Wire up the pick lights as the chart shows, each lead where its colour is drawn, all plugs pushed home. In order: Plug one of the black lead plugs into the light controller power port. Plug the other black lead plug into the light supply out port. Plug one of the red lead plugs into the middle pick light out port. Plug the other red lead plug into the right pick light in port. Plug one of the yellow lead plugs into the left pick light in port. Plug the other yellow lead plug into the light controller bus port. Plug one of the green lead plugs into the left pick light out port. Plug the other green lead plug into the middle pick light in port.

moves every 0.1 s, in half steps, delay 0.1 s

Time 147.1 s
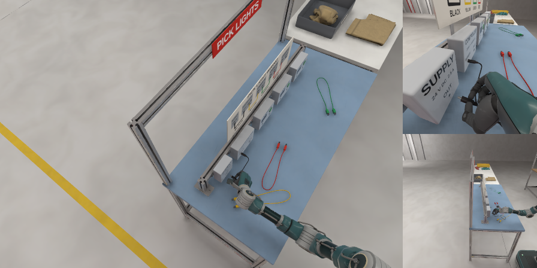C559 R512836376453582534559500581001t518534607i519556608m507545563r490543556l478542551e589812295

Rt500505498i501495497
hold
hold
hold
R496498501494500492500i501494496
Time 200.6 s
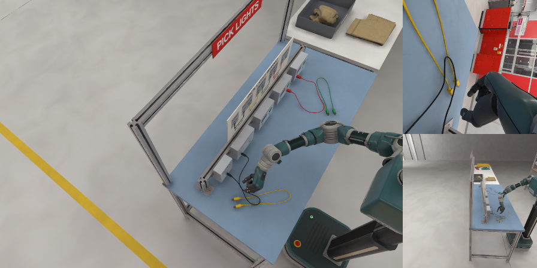C559 R524825357424564492516507402016t515525624i515569625m506544574r490541566l478539559e629790411

R481500468488496504500
R493500485
hold
hold
hold
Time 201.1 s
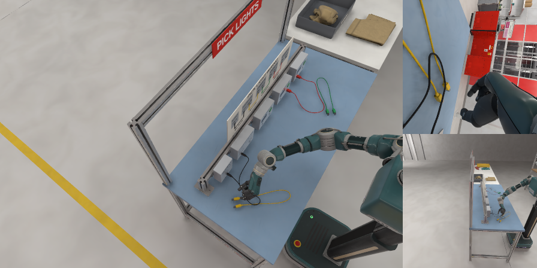C559 R520825351423562486518500402016t515525624i515569625m506544574r490541566l478539559e627792407

R501500496
hold
R501502496
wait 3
R499512497t500502500i500498500
R495524496t500507499i500494499m500500498r500500499l500500499e495502490
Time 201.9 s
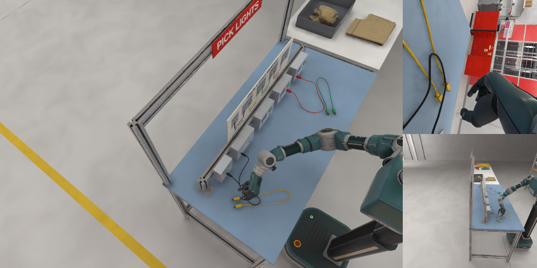C559 R520825351422562486518500402016t515525624i515569625m506544574r490541566l478539559e627792407

R491540495499500502500t500502500i500498500m501500500r500500501l500500501e494508481
R489550496t500498500i500501500m500500501
R491558495499498502500m500500501
R493554495
R497544497
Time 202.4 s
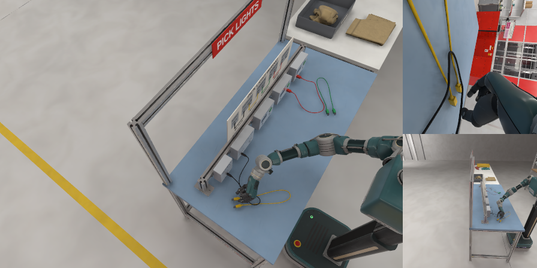C559 R517839350422561485519500402015t515526624i515568625m506544574r490541566l478539560e626796400

R499534497
R501524498
R501518498
R501514498
R501510498
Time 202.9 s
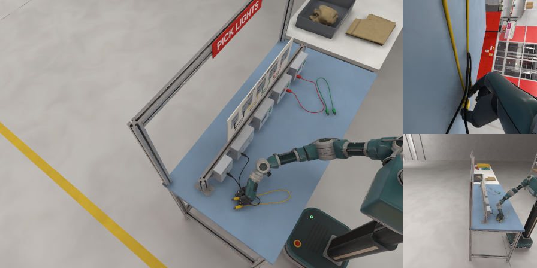C559 R517846350422561485519500402015t515525624i515568625m506544574r490541566l478539560e625797396

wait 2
Rt501503500i500499500
Rt501505500i500496500
hold
Rt501504500i500496500
Rt501504500i501495500
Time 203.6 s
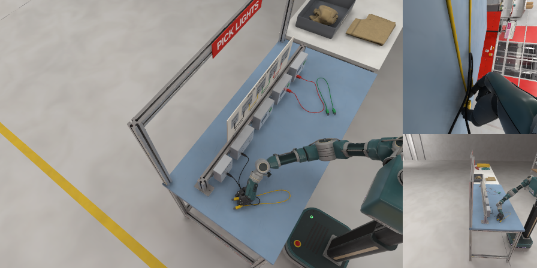C559 R517846350422560485519500402011t514529624i515566625m506543574r490541566l478539560e625797396

Rt501504500i501495500
Rt501504500i501494500
Rt501504500i501493500
Rt500504500i501492499
Rt500504500i501491499
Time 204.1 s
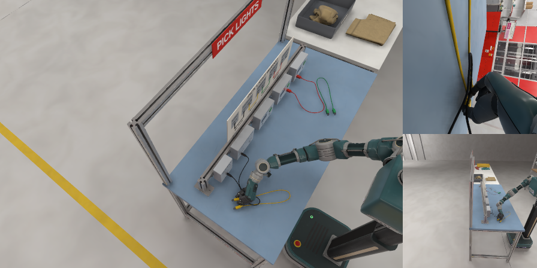C559 R517846350422560485519500402005t515533624i515563626m506543574r490541566l478539560e625797396

Rt500504500i501491499
Rt501504499i502492498r500500499l501500499
Rt502513496i503483495m500500498r500500497l501500498
Rt502521493i504476491m500500497l501500497
R502504501t502521492i504475490m500500497r500500497
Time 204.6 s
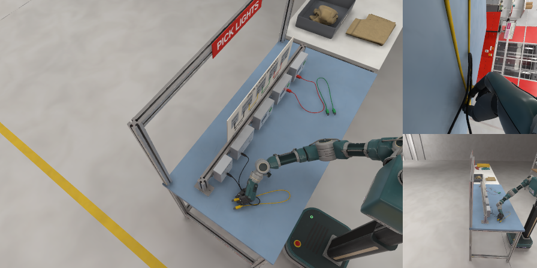C559 R517846350422560484519499402000t515536625i516559627m506544573r490541565l479539559e625797396

R502498501m500500497r500500497l501500497
R508492501t503520492m500500497r500500497
R515468494m500500497r500500497l500500498
R525446483t505517494i499479491m500500497r500500497l500500498e516490539
R543440466t505511497i498485494m500500497l500500498
